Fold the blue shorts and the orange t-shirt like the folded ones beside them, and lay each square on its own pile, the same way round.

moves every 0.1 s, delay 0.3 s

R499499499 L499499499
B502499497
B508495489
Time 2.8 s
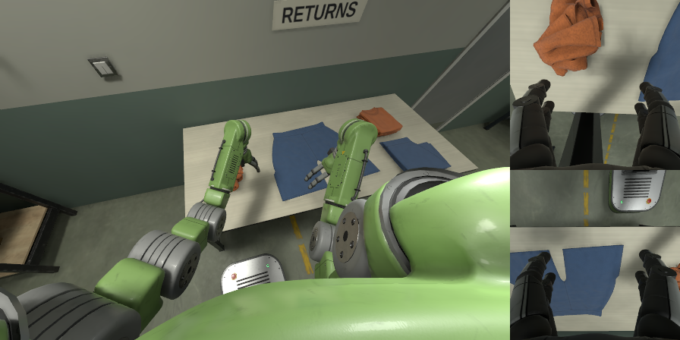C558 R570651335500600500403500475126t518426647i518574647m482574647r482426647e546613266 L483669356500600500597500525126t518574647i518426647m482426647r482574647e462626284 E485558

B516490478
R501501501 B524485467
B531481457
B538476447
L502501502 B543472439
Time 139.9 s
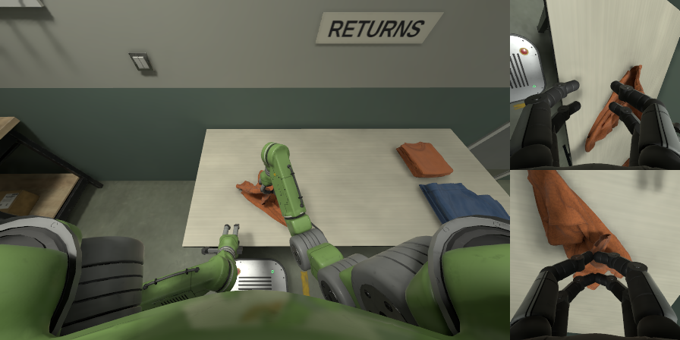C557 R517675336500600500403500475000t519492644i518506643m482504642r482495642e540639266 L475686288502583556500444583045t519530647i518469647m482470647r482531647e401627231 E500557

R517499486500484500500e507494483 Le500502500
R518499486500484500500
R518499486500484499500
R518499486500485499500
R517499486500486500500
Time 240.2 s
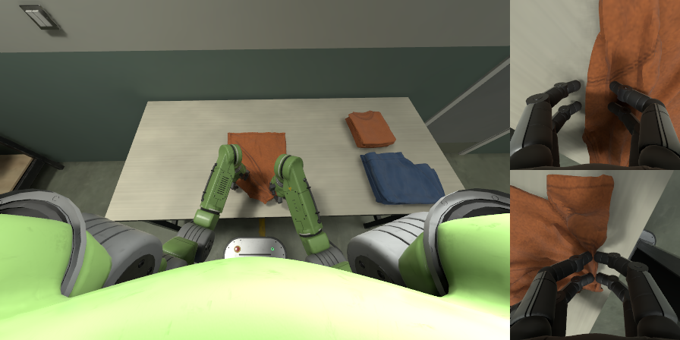C563 R525681312499600499535500406000t518490643i518506642m482507643r482491643e549637242 L477695335503600503568496574042t519528646i518471647m482471647r482529646e453639259 E500563

L500501499
L500502499
L500502499
L500502499
L500502499
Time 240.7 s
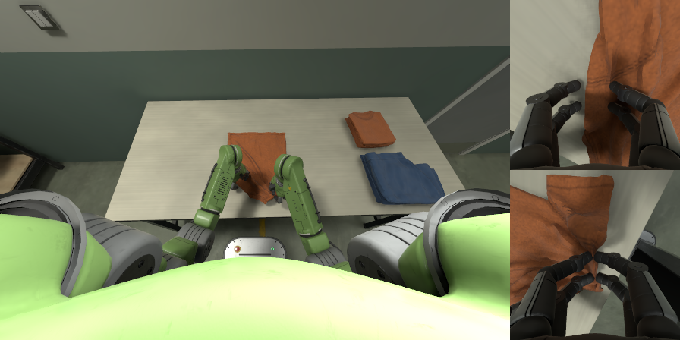C563 R525681312499600499535500406000t518490643i518506642m482507643r482491643e549637242 L477696335503600503568496573042t519528646i518471647m482471647r482529646e453639259 E500563

L500503499
hold
L500502499
hold
Lt500488497i500518495m500518495r500482495
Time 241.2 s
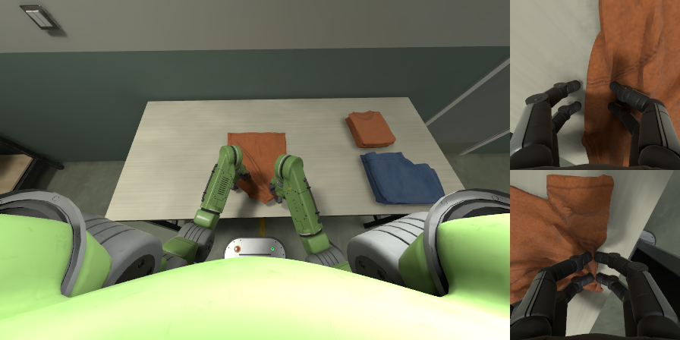C563 R525681312499600500535500406000t518490643i518506642m482507643r482491643e549637242 L477696335502600503568496574042t519528646i518471646m482471646r482529646e453639260 E500563

Lt500475491i500535486m500535486r500465486
Lt500467485i500546476m500545476r500455476
Lt500474488i500534481m500534481r500466481
L500500499t500485494i500520491m500522490r500478490
L500501499t500491498i500512496m500514496r500486496
Lt500496500i500505500m500507499r500493499
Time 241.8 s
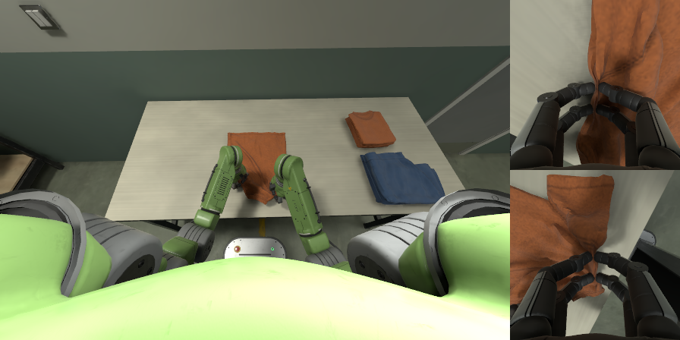C563 R525681312499600499535500406000t518490643i518506642m482507643r482491643e549637242 L477697335503600503568496574000t519510641i518494639m482492639r482508640e453639259 E500563

Lt500498501i500502501m500503500r500496500
L500502499t500500501i500499502m500501501r500499501
Lt500501501m500500501r500499501
Lt500504502i500495502m500497502r500503502
L499502499t500507503i500492503m500492503r500508503
Lt500508503i500491503m500491503r500509503
L500502499t500509503i500493502m500490503r500509502
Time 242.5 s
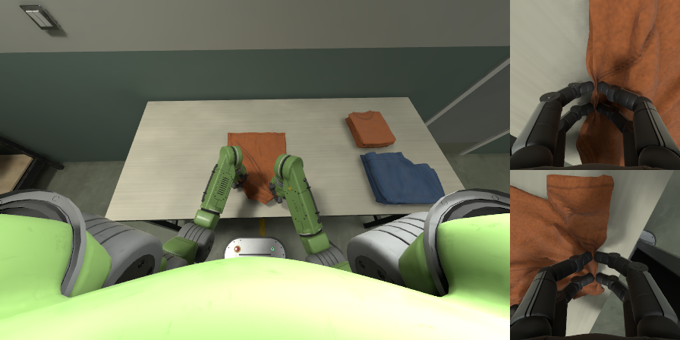C563 R525681312499600499535500406000t518490643i518506642m482507643r482491643e549637242 L478697335503600504568495574003t519510644i518491643m482491643r482509644e453639259 E500563

Lt500508503m500491503r500508502
L500502498t500499500i500504499m500501500r500497499
L499502498t500488496i500518493m500516494r500482493
Lt500478490i500532484m500530485r500467484
Lt500476487i500533480m500533480r500466480
